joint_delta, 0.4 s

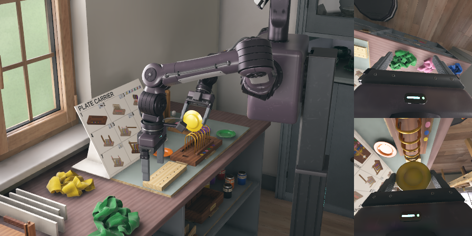R joints 77 78 -95 122 -43 12 54, 406 -165 182, 13 63 -77, -98 20 0, 93. L joints 16 121 -27 112 -70 24 105, 332 506 285, 0 0 -100, 0 100 0, 110. Torso joints 779. Base. Camera -159 1765 973, 29 -88 -36, -95 -32 0

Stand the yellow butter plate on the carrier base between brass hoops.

R548498437499519501500494 L502502499501499501500500 T499 B500500500
